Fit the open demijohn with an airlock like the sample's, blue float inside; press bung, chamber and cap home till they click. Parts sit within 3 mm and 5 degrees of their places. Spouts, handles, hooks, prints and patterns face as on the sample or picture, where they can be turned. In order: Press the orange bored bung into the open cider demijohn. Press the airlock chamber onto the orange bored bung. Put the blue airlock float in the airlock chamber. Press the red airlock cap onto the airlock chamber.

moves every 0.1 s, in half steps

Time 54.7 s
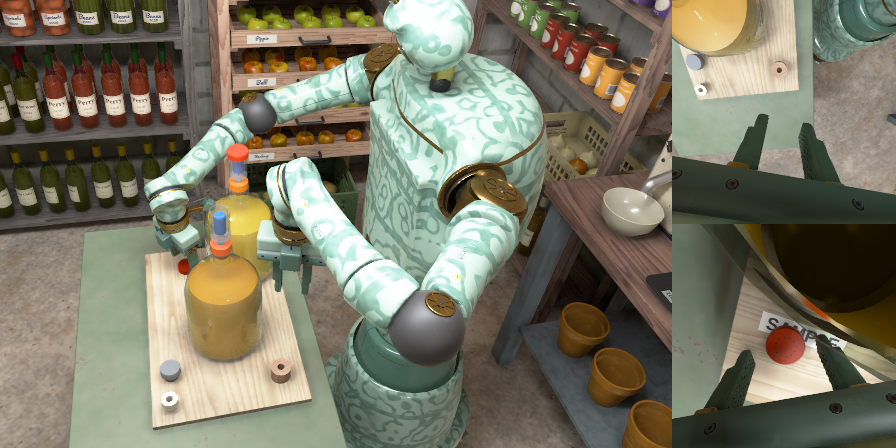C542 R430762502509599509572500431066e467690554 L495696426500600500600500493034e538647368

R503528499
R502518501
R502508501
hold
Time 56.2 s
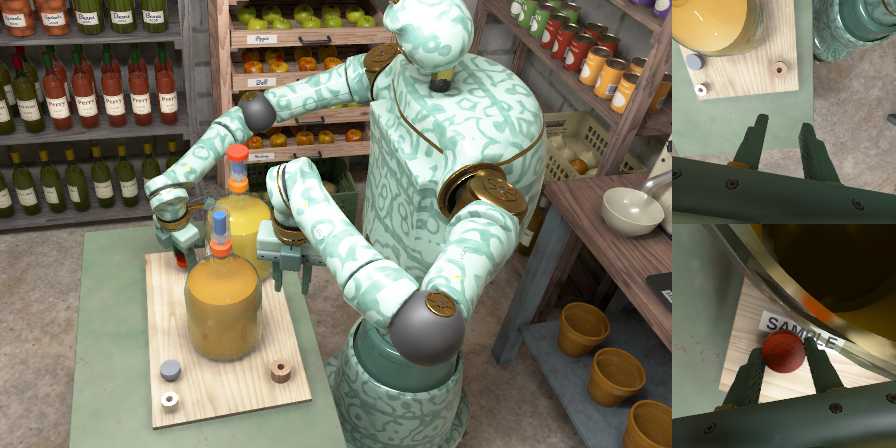C542 R430758502508599508572500431043e467688555 L495696426500600500600500493034e538647368

R484400491
R483392490e483444497
R491388492500496500500e484442500
R499386493500490500500e485436503
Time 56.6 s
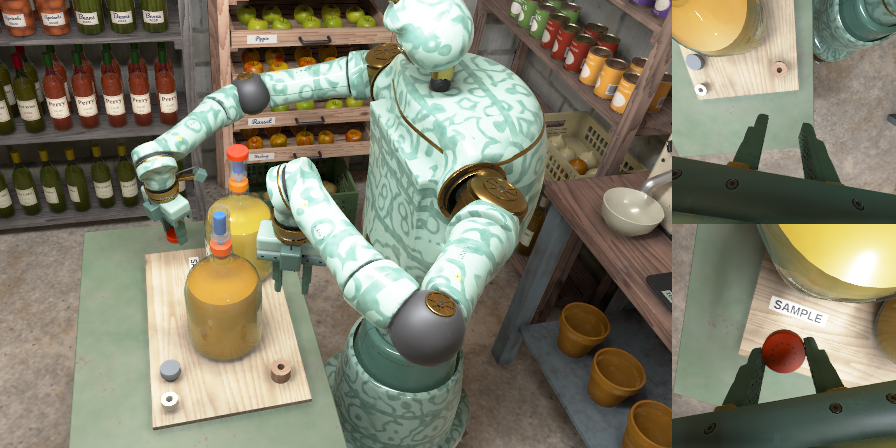C542 R427736500508599508573500432043e463676555 L495696426500600500600500493034e538647368

R510386494501482498500e488432505
R517386491501478498500e491432504
R526388487501476498500
R532392484500476500500
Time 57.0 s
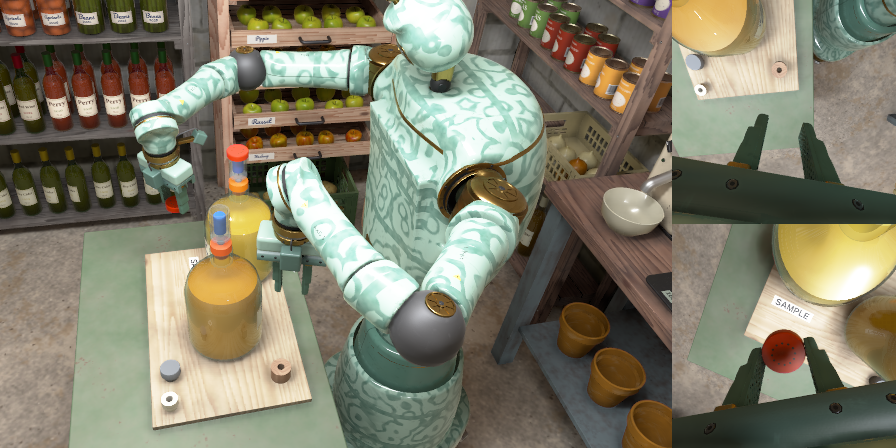C542 R430712498507599510582500443043e461662556 L495696426500600500600500493034e538648368

R536394477500474500500
R542398471501472498500
R548404461501472498500
R550412453500472500500
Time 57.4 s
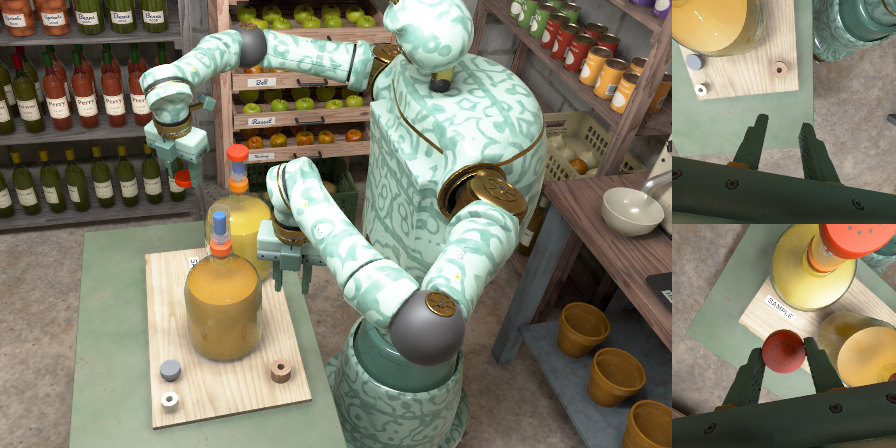C542 R439691492505599511592500461043e462647553 L495696426500600500600500493034e538647369

R553420443500472500500
R557428433498472499500
R558440423498474499500e518462428
R556452417500476500500e524470422
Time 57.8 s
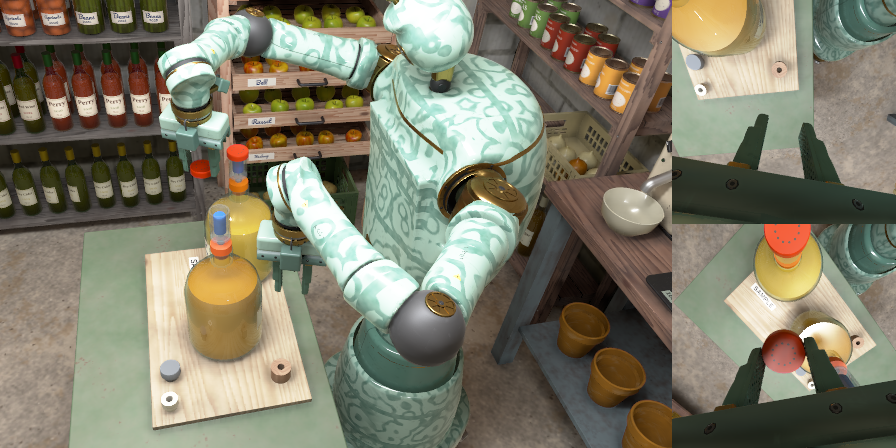C542 R449677481502599512597500478043e465636541 L495696426500600500600500493034e538647368

R549468418500480500500e527478421
R543480425500484500500
R531490442498488499500
R521494459
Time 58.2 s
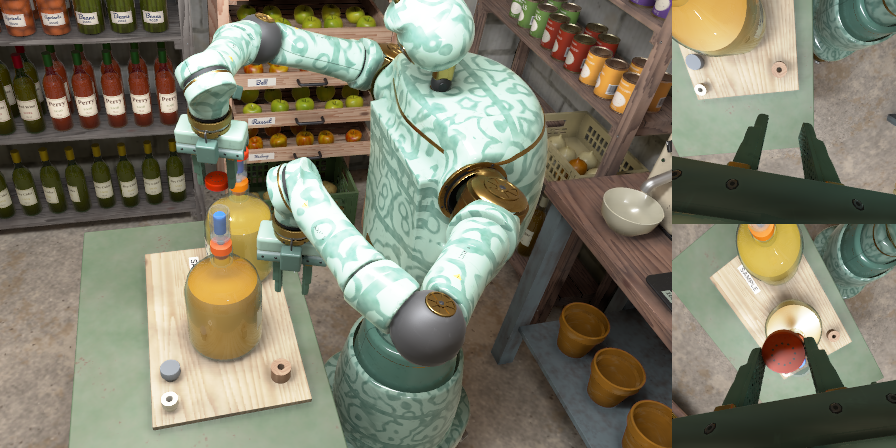C542 R459671463501599513600500492043e471632526 L495696426500600500600500493034e538647369

R512496479
R506498494500498500500
hold
hold
